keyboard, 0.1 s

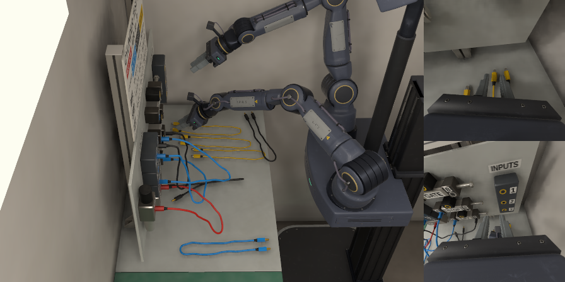R -58 1128 1506, -77 63 -7, -1 9 100, 23. L -119 1421 1518, -71 68 18, 24 0 97, 23. Base. Camera 1466, 0 71 71, 100 0 0

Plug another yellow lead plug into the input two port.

L> a4 f8 w1
